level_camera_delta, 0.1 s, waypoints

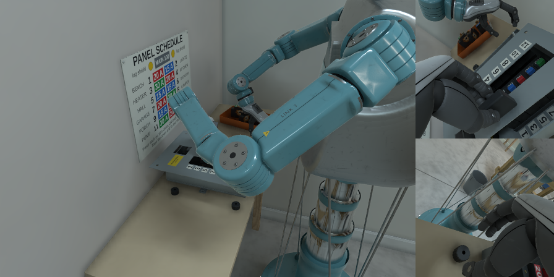R 188 574 971, 0 100 0, 72 0 -70, 52, tips 15 13 124, 24 80 126, 6 81 126. L -22 488 773, -2 100 2, -36 1 -93, 9, tips 15 -34 124, 24 -57 126, 6 -58 126. Base. Camera 631, -2 51 86, 100 3 0

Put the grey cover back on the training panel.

R500507500500500500499t500499500i500500500m500501500 L529508574497503498491t502485495i498508497m500506497 B500500500
